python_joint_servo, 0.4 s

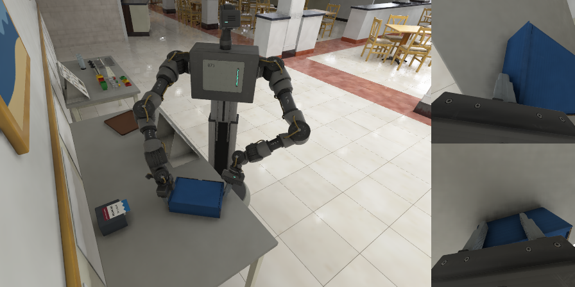R joints 71 16 -103 51 -65 6 38, 577 -210 823, -10 11 -99, -99 2 11, 70. L joints 57 26 -107 97 -12 -50 -52, 524 75 824, 57 -29 -77, -2 -94 34, 0. Torso joints 854. Base. Camera 1301 96 1764, -78 -8 -62, -12 99 3
right.servo_j([1.235, 0.281, -1.806, 0.886, -1.137, 0.096, 0.655])
right.gripper.move(0.070)
left.servo_j([0.996, 0.453, -1.868, 1.693, -0.206, -0.867, -0.906])
left.gripper.move(0.000)
torso.move(0.854)
base.move(0.000, 0.000, 0.000)

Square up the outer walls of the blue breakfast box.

right.servo_j([1.209, 0.342, -1.741, 1.052, -1.135, -0.007, 0.904])
left.servo_j([1.074, 0.480, -1.918, 1.590, -0.200, -0.592, -1.007])
